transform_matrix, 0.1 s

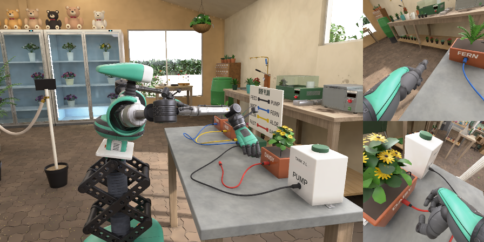R 630 -424 928, 26 17 -95, 14 -98 -14, 12, tips 17 28 106, 17 67 107, 7 43 74, -10 41 65, -21 39 59. L 437 456 969, 31 -21 -93, -57 -82 0, 0, tips 65 -96 80, 22 -56 84, 5 -57 88, -12 -53 84, -29 -50 73. Base. Camera 166 -1450 1324, 13 97 -21, 99 -14 -2
right matrix: 0.955 0.136 0.264 0.630 0.092 -0.981 0.173 -0.424 0.282 -0.141 -0.949 0.928; gripper: 0.012; thumb: 0.017 0.028 0.106; index: 0.017 0.067 0.107; middle: 0.007 0.043 0.074; ring: -0.010 0.041 0.065; little: -0.021 0.039 0.059
left matrix: 0.766 -0.565 0.306 0.437 -0.524 -0.825 -0.213 0.456 0.373 0.002 -0.928 0.969; gripper: 0.000; thumb: 0.065 -0.096 0.080; index: 0.022 -0.056 0.084; middle: 0.005 -0.057 0.088; ring: -0.012 -0.053 0.084; little: -0.029 -0.050 0.073
base: 0.000 0.000 0.000

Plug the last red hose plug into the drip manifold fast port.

right matrix: 0.920 0.299 0.253 0.612 0.252 -0.946 0.203 -0.417 0.301 -0.123 -0.946 0.936; index: 0.017 0.067 0.108; little: -0.021 0.039 0.060
left matrix: 0.766 -0.565 0.306 0.437 -0.524 -0.825 -0.212 0.456 0.372 0.002 -0.928 0.968; index: 0.022 -0.057 0.084; little: -0.030 -0.049 0.072
